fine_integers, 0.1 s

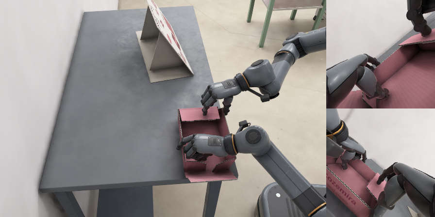R 563 -48 80, 44 15 -89, 83 31 46, 64, tips 16 -28 115, 25 62 124, 6 44 75, -13 40 67. L 617 108 36, 47 -2 -88, -88 2 -47, 38, tips 15 -12 123, 27 -89 125, 6 -43 73, -13 -41 65. Base. Camera 628 674 845, 9 -68 -72, -99 -10 -3
56272,-4766,8049,16075,22969,5571,6389,1577,-2751,11493,2489,6197,12368,560,4380,7467,-1311,4029,6673,61746,10815,3564,-19304,19744,-4994,3816,1540,-1161,12345,2744,-8924,12474,560,-4330,7347,-1317,-4066,6538,0,0,0

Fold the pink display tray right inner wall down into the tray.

57818,-5161,7273,16538,23638,4436,6326,1522,-2574,11576,2489,6497,12368,560,4375,7504,-1312,4010,6688,62026,10926,2237,-19291,19703,-4971,4544,1649,-336,12362,2737,-8758,12493,560,-4332,7359,-1319,-4066,6549,2,-1,1
